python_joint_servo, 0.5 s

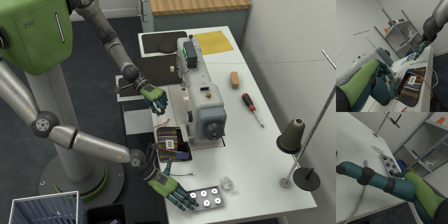R joints 52 1 -67 33 10 -26 49, 749 -32 -13, 26 1 -96, 94 20 26, 96, tips 122 1 31, 22 123 116, 4 153 102, -18 145 97, -38 124 85. L joints -8 26 -20 118 -18 -36 41, 511 185 103, 58 -5 -81, -81 9 -58, 3, tips 18 -33 107, 19 -57 108, 6 -45 64, -10 -42 57, -22 -41 52. Camera 1101 -517 1127, -42 53 -74, 78 63 1
right.servo_j([0.916, 0.023, -1.164, 0.581, 0.169, -0.448, 0.861])
right.gripper.move(0.096)
right.move_thumb(0.122, 0.001, 0.031)
right.move_index(0.022, 0.123, 0.116)
right.move_middle(0.004, 0.153, 0.102)
right.move_ring(-0.018, 0.145, 0.097)
right.move_little(-0.038, 0.124, 0.085)
left.servo_j([-0.140, 0.448, -0.345, 2.057, -0.323, -0.621, 0.710])
left.gripper.move(0.003)
left.move_thumb(0.018, -0.033, 0.107)
left.move_index(0.019, -0.057, 0.108)
left.move_middle(0.006, -0.045, 0.064)
left.move_ring(-0.010, -0.042, 0.057)
left.move_little(-0.022, -0.041, 0.052)

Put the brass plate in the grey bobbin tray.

right.servo_j([0.852, 0.109, -1.153, 0.780, 0.115, -0.552, 0.904])
right.move_thumb(0.122, 0.000, 0.032)
right.move_index(0.028, 0.130, 0.110)
right.move_middle(0.004, 0.153, 0.101)
right.move_ring(-0.017, 0.145, 0.098)
right.move_little(-0.038, 0.124, 0.084)
left.gripper.move(0.000)
left.move_thumb(0.018, -0.037, 0.104)
left.move_index(0.019, -0.052, 0.106)
left.move_ring(-0.010, -0.041, 0.058)
left.move_little(-0.021, -0.040, 0.053)
